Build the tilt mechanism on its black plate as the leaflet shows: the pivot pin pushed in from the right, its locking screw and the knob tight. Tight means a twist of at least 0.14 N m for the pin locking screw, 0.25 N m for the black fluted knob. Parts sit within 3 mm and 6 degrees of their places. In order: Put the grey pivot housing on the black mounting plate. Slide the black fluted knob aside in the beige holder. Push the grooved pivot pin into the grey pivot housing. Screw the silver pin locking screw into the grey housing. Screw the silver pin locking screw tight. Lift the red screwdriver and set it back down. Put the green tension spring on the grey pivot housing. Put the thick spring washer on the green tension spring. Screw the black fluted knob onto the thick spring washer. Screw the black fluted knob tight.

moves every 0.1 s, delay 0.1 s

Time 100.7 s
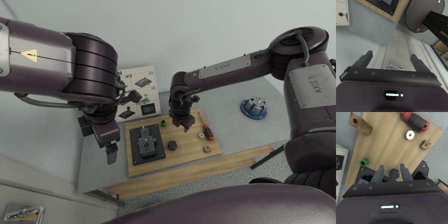C553 R519656345507599511583500444046e577546322 L452599296473596490556506417110e423490257 E483552

R534502509511461496500e544511481
R535504510517465497500e555519471
R533506510521474498500e555522463
R528507509523482499500e547520460
R522507508522488501500e539517460
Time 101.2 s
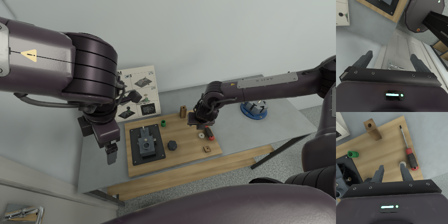C553 R537658351498591541600501503046e604555305 L452599296473596490556507417110e423490257 E483552

R517505507521492502500e530515463
R515505506519494502500e523513469
R515504506518495503500e513511479
R515505506518495503500e506512488
R517509506520495503500e499518497
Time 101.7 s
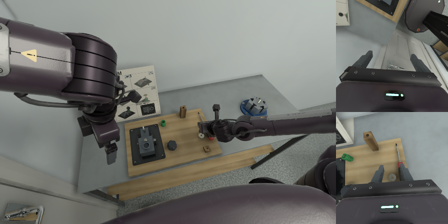C553 R547662355488571569599500516046e614561291 L452599296473596490556507417110e423490257 E483552

R518515506521495504500e492527504
R514517504517495504500e490527506
R506517501509497502500e491523504
R501512500e494515502
R499507498
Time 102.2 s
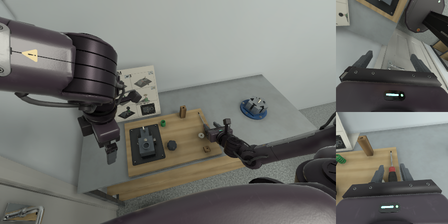C553 R554670358480551584597500523046e611573292 L452599296473596490556507417110e423490257 E483552

hold
R499500499
hold
hold
hold
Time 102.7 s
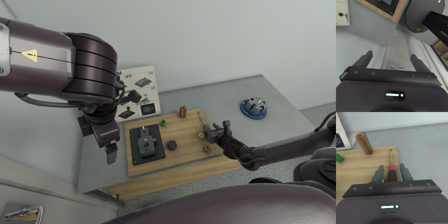C553 R555671358480551584597500523046e611573292 L452598296473596490556507417110e423490257 E483552

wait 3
R499499498
R498499498
hold
hold
R499500499
R498506502501499500500
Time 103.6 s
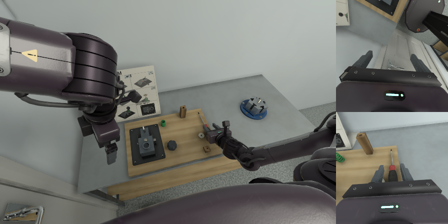C553 R554671358480551584597500523046e610573292 L452599296473596490556507417110e423490257 E483552

R497512504
R496515503500499501500
R497516502
R499515500
R499512500
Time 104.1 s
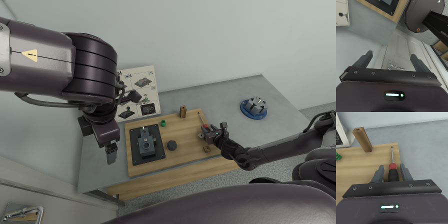C553 R553679360479550584597501524046e606579295 L452599296473596490556507417110e423490257 E483552

R500506499
hold
R500499499
R499499499500500499460
R499499499500500500460
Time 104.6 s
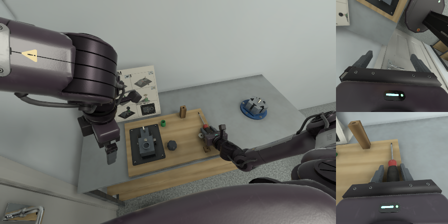C553 R553681360479550584597500524046e605581296 L452598296473596490556507417110e423490257 E483552

R499499499500500500460
hold
hold
hold
R500499499501500500468
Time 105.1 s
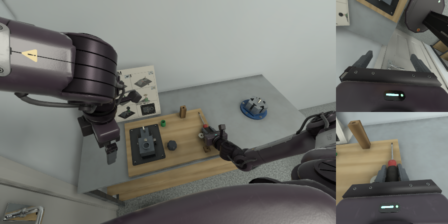C553 R553682360479550584597500524032e605581296 L452599296473596490556507417110e423490257 E483552

hold
R499499499500500500500
hold
hold
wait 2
R500484499
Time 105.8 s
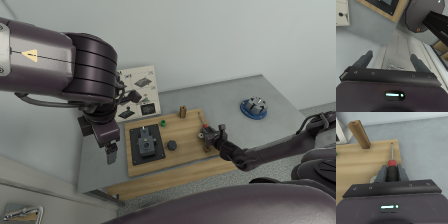C553 R553682360479550584597500524031e605581296 L452599296473596490556507417110e423490257 E483552

R499468499500500500500
R496460497498500500500
R491459494495501499500
R484462492489502498500
R478467489485503497500
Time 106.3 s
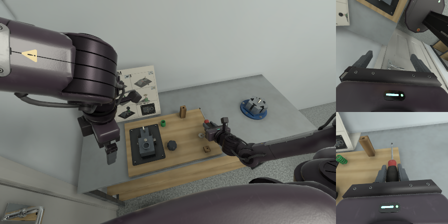C553 R550664358481556581597500523031e614567289 L452598296473596490556507417110e423490257 E483552

R476472487484503496500
R478477487485503497500
R481481488486503497500
R482482488486503497500
R481481488485503498500e482496528
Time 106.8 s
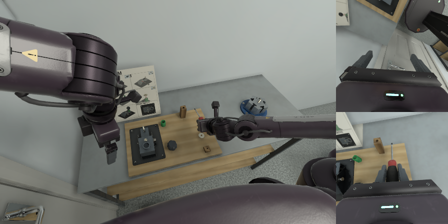C553 R539651352488577563598500518031e615561290 L452599296473596490556507417110e423490257 E483552

R479481488485504498500e474495537
R480481489485504497500e469492539
R475480487482506497500
R466476485478509498500e451486546
R457477483475513498500e441476546 Le501500502
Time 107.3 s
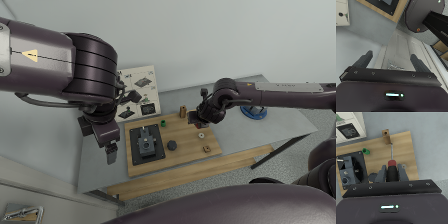C553 R527640345495593537599502510031e598555310 L452598296473596490556507417110e423491257 E483552

R452480484475517499500e437470538 Le502498504
R447485485476520502500e441471528
R446490487477522504500e446478519
R445493490479524506500e451484513
R444495492481525508500e460495509
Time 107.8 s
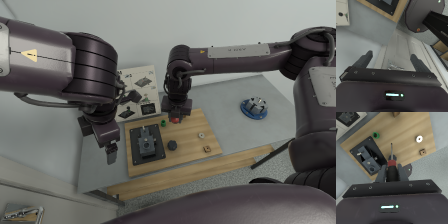C553 R500632338497600494597502474031e569542324 L452598296473596490556507417110e424490257 E483552

R445497493483524509500e471510507
R446498494484523511500e479519505
R454501496487520510500
R465504497490516509500
R478509497494511507500
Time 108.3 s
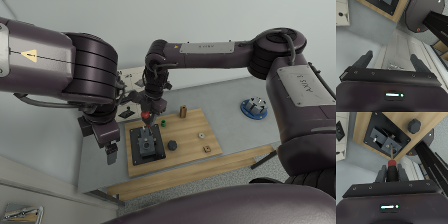C553 R473632336473592471577502436031e558550326 L452598296473596490556507417110e424490256 E483552

R492514499
R499512500500502501500
R501506499
hold
hold
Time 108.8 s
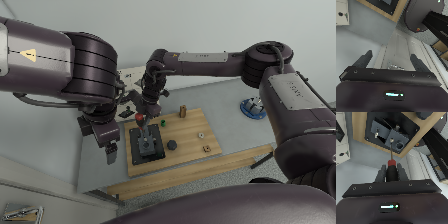C553 R469637336467589470572503430031e558554326 L452598296473596490556507417110e424490256 E483552

hold
hold
hold
R501499499
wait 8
R500501498499500500500
R501502498498499500500
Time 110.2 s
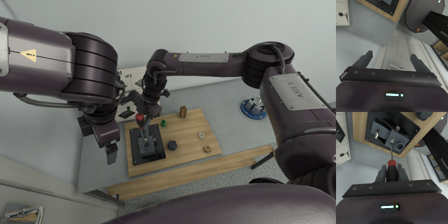C553 R469637336467589470572503430031e558554326 L452598296473596490556507417110e424490257 E483552

R501502498
hold
R500502499
R500504499
R500505498
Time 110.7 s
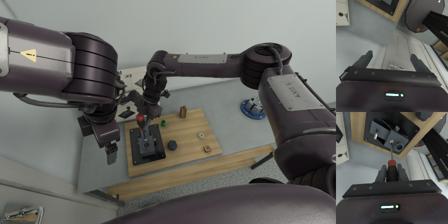C553 R470639336467589468572502431031e558555326 L452598296473596490556507417110e424490257 E483552

R500504498
hold
R500503499
hold
hold
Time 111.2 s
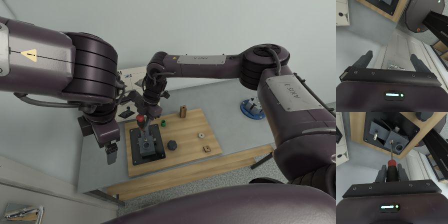C553 R469639336467589468572502431031e557556327 L452598296473596490556507417110e423490257 E483552

R500503498501509500500
R500504498501518500500
R500504499500521500500
R500503499500521500500
R501503499500521500500
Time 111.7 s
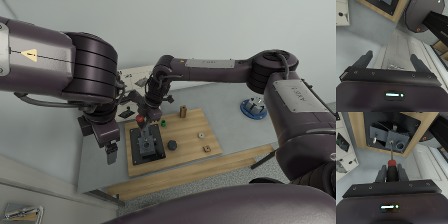C553 R469640336460589479550502413031e565560325 L452598296473596490556507417110e423490257 E483552

R501503499500521500500
R500503499500521499500
R500503499500521499500
R501503499499522500500
R501503500500522500500
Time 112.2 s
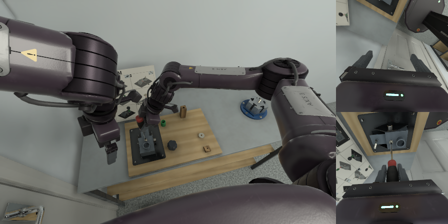C553 R469640336455589494516501401031e572564323 L452598296473596490556507417110e423490257 E483552

R500503501501515500500
hold
hold
R501502501501499499500
R501501501501496500500
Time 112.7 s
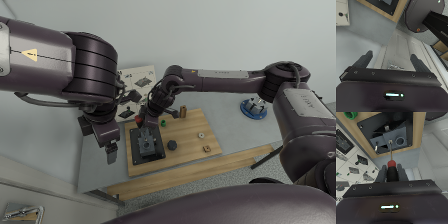C553 R469640336454589498506501400030e573565323 L452598296473596490556507417110e424490257 E483552

R501501501501494500500
R501500500501493499500
R501498500502494499500
R500496500502496500500
R500493500
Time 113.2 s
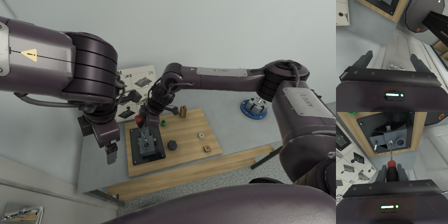C553 R470639335455589493516501401030e572564323 L452598296473596490556506417110e424490257 E483552

R500491500501498500500
R500494498
R500496498
hold
R500498499
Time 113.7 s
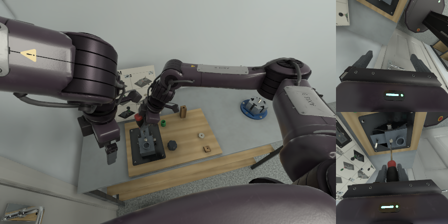C553 R470637336455589493518501402030e572563323 L452598296473596490556507417110e424490257 E483552

hold
hold
R502490499501499499500
R506481499501496498500
R517483499502487495500
R529490498503478491500e498479502
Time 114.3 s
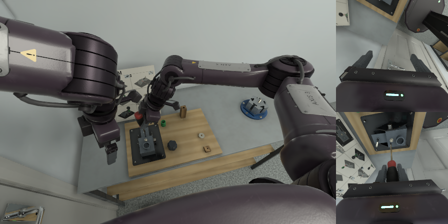C553 R472632336458590492523502403030e573559323 L452598296473596490556507417110e424490257 E483552

R537496499504474489500e497479503
R539500501505473488500e496480502
R540502501506472489500e496475500
R539501501508471490500e498470499
R539500502510472491500e500471497
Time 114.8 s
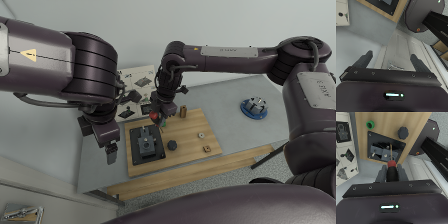C553 R492631336482597486568502427030e573545323 L452598296473596490556506417110e424490257 E483552

R539502502510472491500e507478495
R539502503511473492500e510488494
R538502505512473494500e517492492
R538506508515474495500e522496490
R539512509518476495500
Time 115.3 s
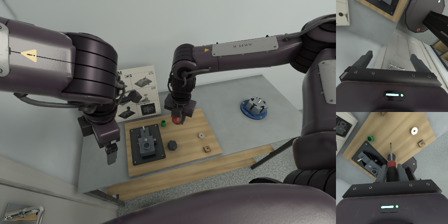C553 R514633339500600503596501471030e582538319 L452598296474596490556507417110e424490257 E483552

R538517512521479496500
R536522515523482498500
R532526516524486500500e543528473
R528527515523490501500e545538466
R523523513520493501500e538533464
